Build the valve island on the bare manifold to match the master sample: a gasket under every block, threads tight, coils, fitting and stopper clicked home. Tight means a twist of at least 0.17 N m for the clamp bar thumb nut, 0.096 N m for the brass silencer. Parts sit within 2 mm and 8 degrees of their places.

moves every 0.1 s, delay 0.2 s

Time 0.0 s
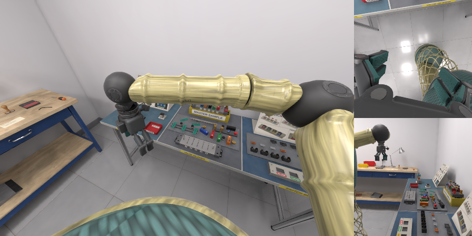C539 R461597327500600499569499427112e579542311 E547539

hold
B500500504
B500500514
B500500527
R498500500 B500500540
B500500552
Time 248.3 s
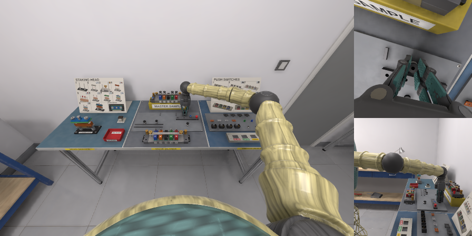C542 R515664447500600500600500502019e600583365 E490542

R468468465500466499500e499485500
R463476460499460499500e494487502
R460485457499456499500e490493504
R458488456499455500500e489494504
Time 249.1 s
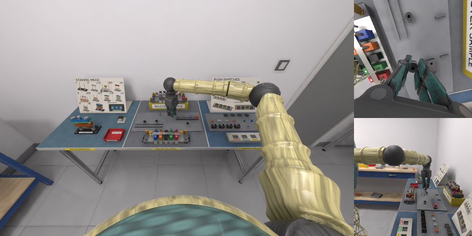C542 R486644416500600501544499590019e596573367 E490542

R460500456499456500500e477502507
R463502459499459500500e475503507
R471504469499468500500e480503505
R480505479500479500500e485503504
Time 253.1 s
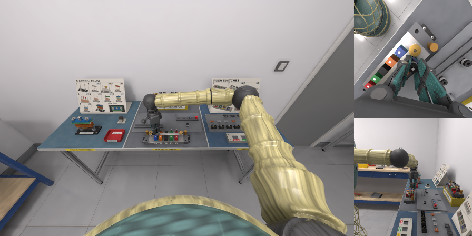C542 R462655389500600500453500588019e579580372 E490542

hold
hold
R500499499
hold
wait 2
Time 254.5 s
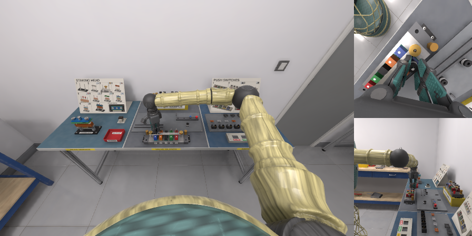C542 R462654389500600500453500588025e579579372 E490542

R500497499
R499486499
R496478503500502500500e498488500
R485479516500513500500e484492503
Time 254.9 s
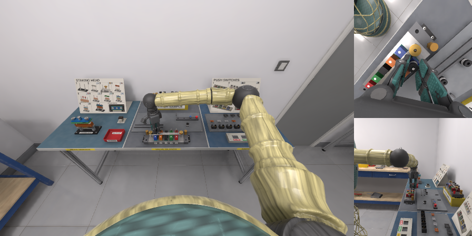C542 R462654389500600500453500588025e580579372 E490542

R474488529500524500508e471497505
R465496539500531500500e459499507
R463504541500533500500e454506506
R463507542501534500500e452505504
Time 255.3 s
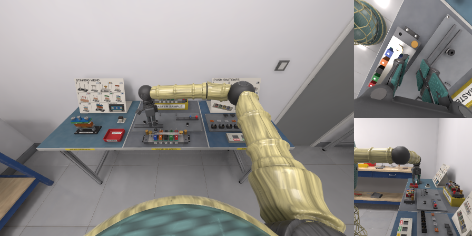C542 R454645398500600500476500597033e573574373 E490542

R465517540501533500500e452511502
R468523536501529501500
R475528529501523501500e464517499
R486529516502514500500e479518498
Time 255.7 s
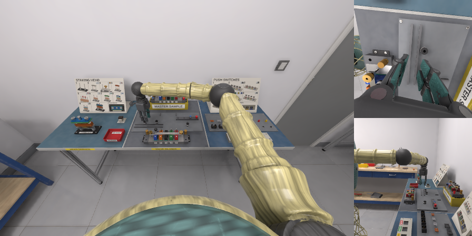C542 R440649414501600499519501598033e553578375 E490542

R494524507502506500500
R498514502
hold
hold
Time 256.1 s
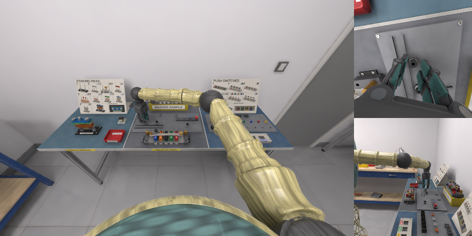C542 R433663422501600499542500591033e541586374 E490542

hold
R500505500
R500510500
R500511500
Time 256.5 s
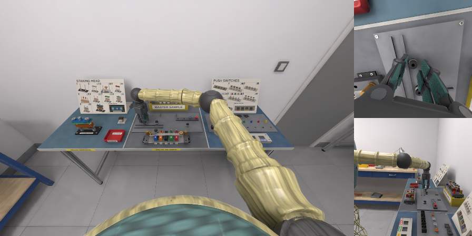C542 R433663422501600500541500591033e541586374 E490542

R500508500
R500504499
hold
R500500499500501500478
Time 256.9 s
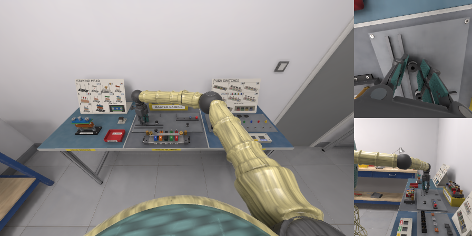C542 R433668422500600500541500591033e541588374 E490542

hold
R500500500
hold
hold
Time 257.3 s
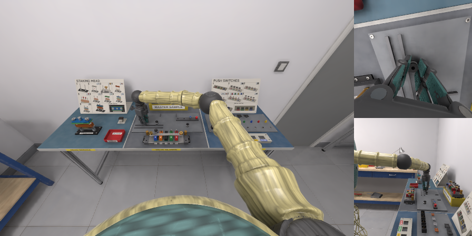C542 R433668422500600500542500591020e541588374 E490542

hold
R500489500e503497500
R502476499e505490501
R510464494e516483502
R520459489e528478502
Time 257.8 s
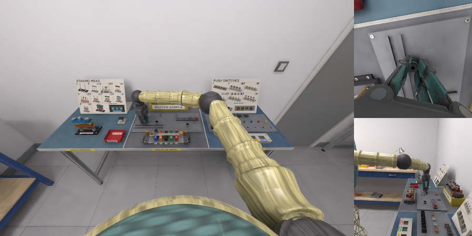C542 R433666422500600500542500591019e541588374 E490542

R535466483e544480501
R545475479499501500500
R551486474e558488496
R553491473499501500500e560495493
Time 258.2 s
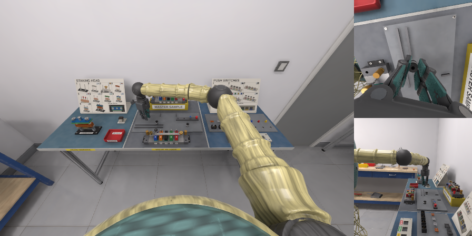C542 R439652419500600501542499591019e553579375 E490542

R553495473e557498491
R553497474e556496488
R554501473499501499500e556497485
R554501473499502499500e554500483
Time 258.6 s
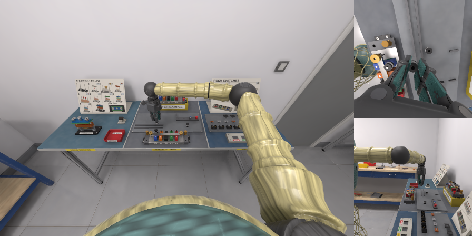C542 R463647406499600501543499590019e578576372 E490542

R552499474e552499481
R548501475e548500480
R536505481
R524506488499501500500
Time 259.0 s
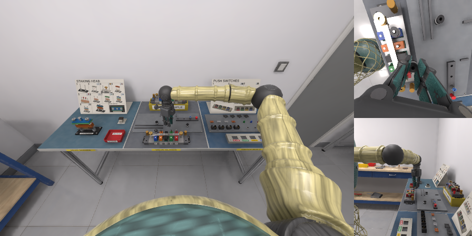C542 R483646396500600501545499589019e602575364 E490542

R511505494
hold
R500500499
hold
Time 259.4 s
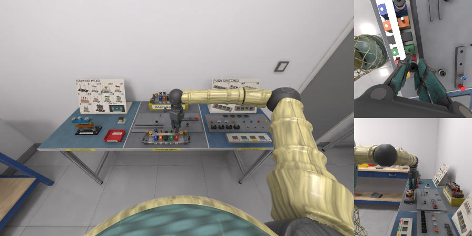C542 R498648389499600500546500589019e613575359 E490542

hold
hold
R499501500
R499503499
R500504499
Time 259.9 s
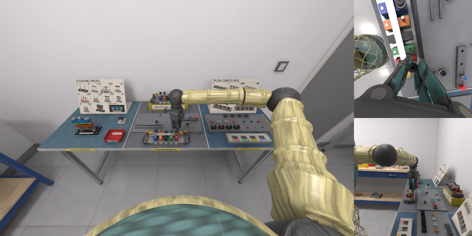C542 R498648389500600500546500589019e613575359 E490542

R500505499
R500505499
R500505500
R500504500499500499500
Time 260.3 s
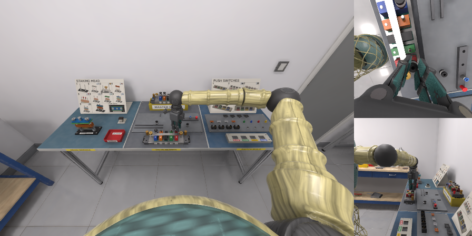C542 R498650389500600500546500589019e613576359 E490542

R499504499
R499505499
R500505500
R500505500
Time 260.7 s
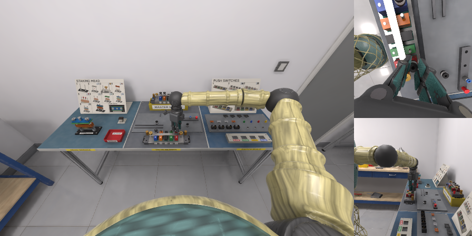C542 R498652389500600500546500589019e613576360 E490542

R500505500
R500505499e500507500
R500504499
R500504500
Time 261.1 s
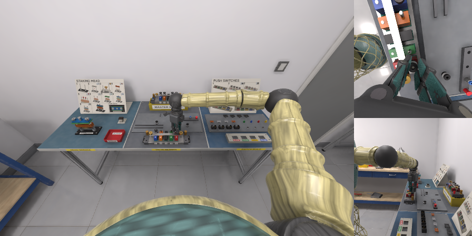C542 R498654389500600500546500589019e612577360 E490542

hold
hold
R500503499
R500505499
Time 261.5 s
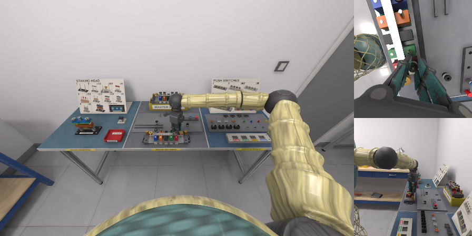C542 R498655389500600500546500589019e612578360 E490542

R500507500
R500508500
R500510500
R500510499500500500500
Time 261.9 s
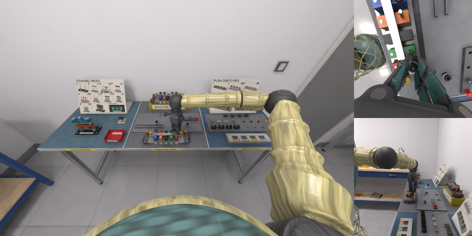C542 R498655389500600500546500589019e612578360 E490542

hold
R500509499
R500507499
R500503499
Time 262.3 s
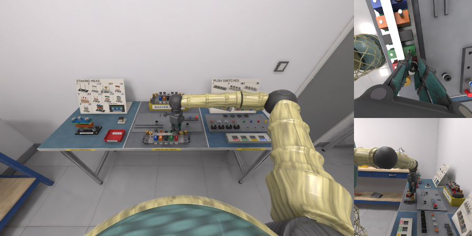C542 R497655389500600500546500589019e612578360 E490542

R500500499
R500498499
R500497499
hold
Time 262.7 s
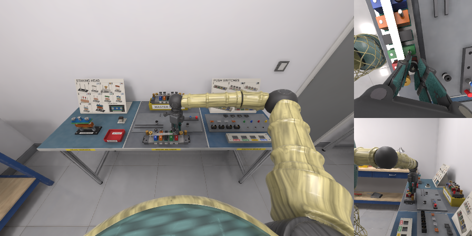C542 R498655389500600500546500589019e613578360 E490542

hold
R500499499
hold
hold
hold
R500500500500500500500
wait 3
R500500500500500500510
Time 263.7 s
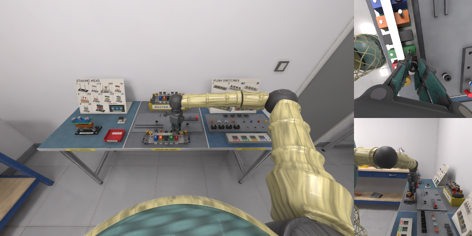C542 R498655389500600500546500589019e613578360 E490542

R500500500500500500506
hold
hold
R499496499
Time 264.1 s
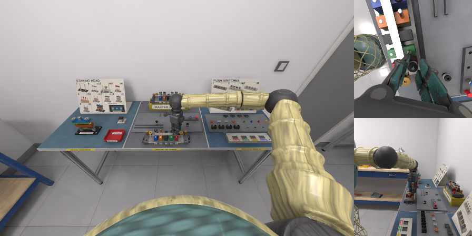C542 R498655389500600500546500589027e613578360 E490542

R500485499
R503477504
R516480520500499500500e511493494
R529491536499498500508e514499492
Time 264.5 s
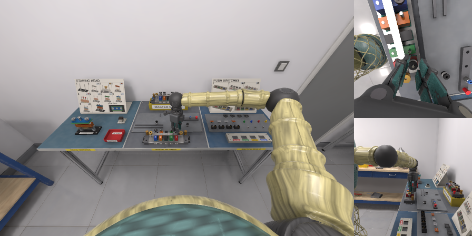C542 R498651389500600500546500589025e613576359 E490542

R537503545499498500500e516503491
R536512545500498500500e514507492
R532521540501498499500e509510495
R526530531501498499500e504514498
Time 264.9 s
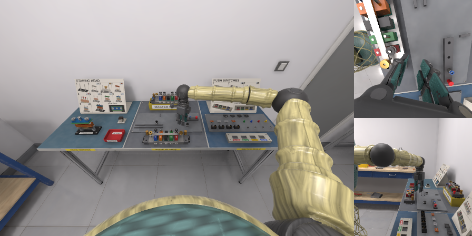C542 R510649404499600499543501590033e618574356 E490542

R515531519e501513500
R506526508e500510500
R501513502e498507501
R499503500
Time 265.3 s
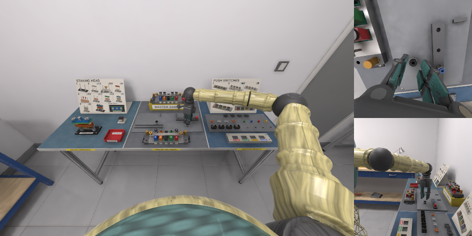C542 R519661416500600499541501591033e620579355 E490542

hold
hold
R499505499
R498510497
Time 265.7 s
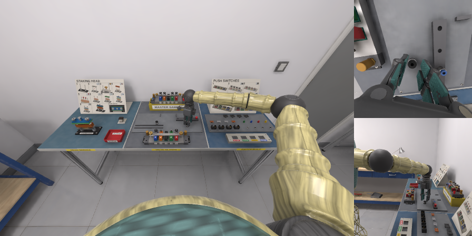C542 R520663416500600500541500591033e620582355 E490542

R498512497
R499509499
R500505500
R500501500
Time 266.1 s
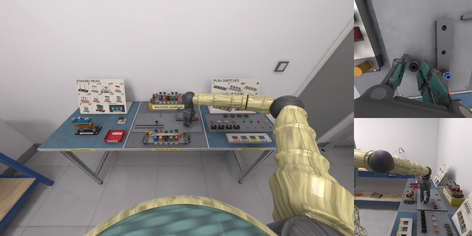C542 R519667416500600500541500591033e620583356 E490542

hold
R499499500500500500478
hold
hold
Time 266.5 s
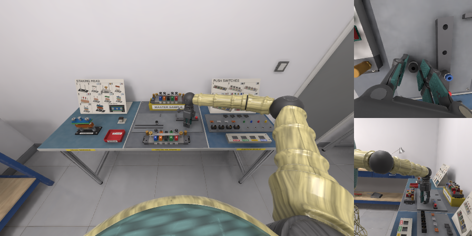C542 R519668416500600500541500591033e620583356 E490542

hold
hold
hold
R499490499
R496479497500499500500e502493499
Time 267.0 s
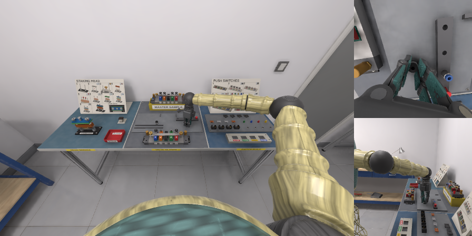C542 R519668416500600500541500591019e620583356 E490542

R487469493500497500500e498490502
R477465487500494500500
R466467481500491499500e484484509
R459474477500490499500e478489512
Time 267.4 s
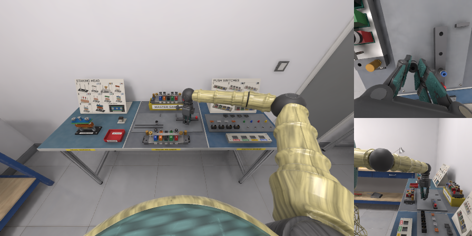C542 R515658414500600500539500592019e619580356 E490542

R454482475499489500500e473492514
R453487475499488500500e469492515
R452493473499488500500e467496515
R452495473500488500500e467498514
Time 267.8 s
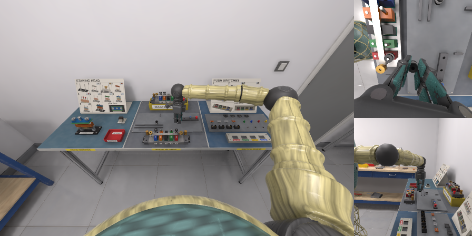C542 R498647404500600500524500597019e611574361 E490542

R455497475500488500500e467500513
R459499477500489501500e469500511
R469503483500492501500e476501508
R479506488500495500500e482506506
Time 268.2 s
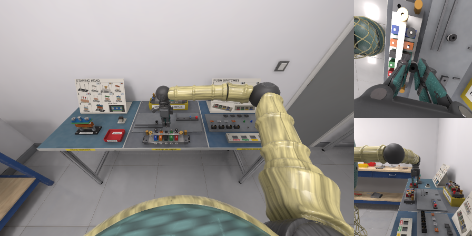C542 R478646393501600500506500600019e596573367 E490542

R490504494e491505503
R497502498500499501500e499501500
hold
hold
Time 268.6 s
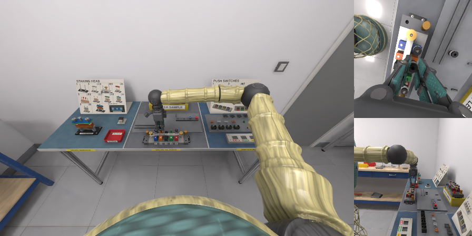C542 R471648388501600500499500600019e588575369 E490542

hold
hold
hold
R500501500
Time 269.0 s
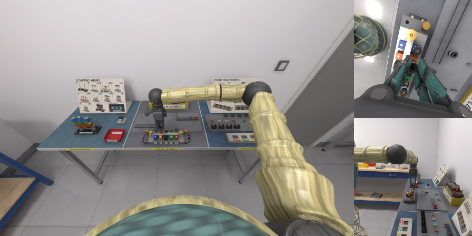C542 R471646389500600500499500600019e589573369 E490542

hold
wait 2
R500500500
R499503500
R499505500
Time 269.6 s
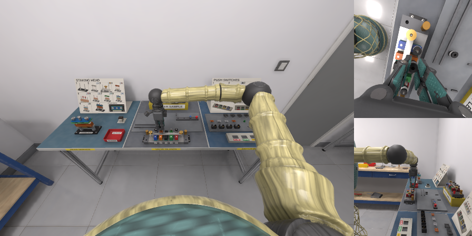C542 R471647389500600500499500600019e588573369 E490542

R499505500
R500505500
R500505499
R500505499
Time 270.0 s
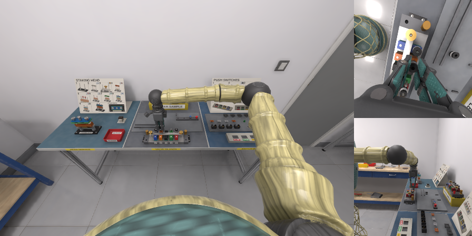C542 R470648389500600500499500600019e588574369 E490542

R500505500
R500505500
R500505500
R499505500
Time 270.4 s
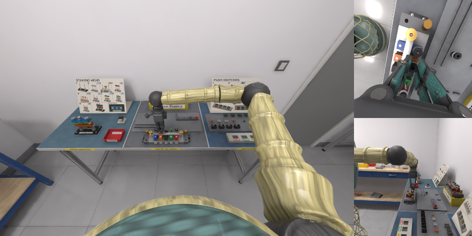C542 R471651389500600500499500600019e588575370 E490542

R499505500e500506502
R500504499
R500505500
R500504500
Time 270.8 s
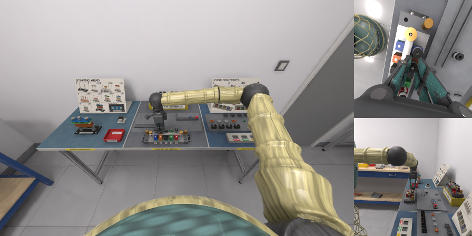C542 R471653389500600500499500600019e588576370 E490542

R500500500
hold
hold
hold
